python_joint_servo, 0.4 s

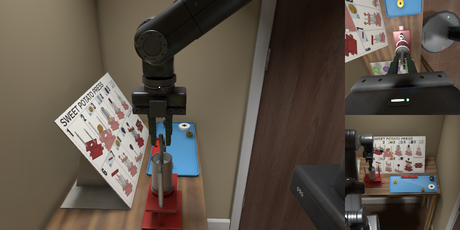R joints 5 33 91 0 55 -89, 516 -104 220, 0 0 -100, -100 9 0, 22. Torso joints 482. Base. Camera 511 359 498, -4 -90 -43, -100 5 0
arm.servo_j([0.082, 0.580, 1.596, -0.005, 0.966, -1.556])
arm.gripper.move(0.022)
torso.move(0.482)
base.move(0.000, 0.000, 0.000)

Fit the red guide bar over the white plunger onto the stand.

arm.servo_j([0.148, 0.547, 1.531, -0.005, 1.062, -1.622])
arm.gripper.move(0.042)
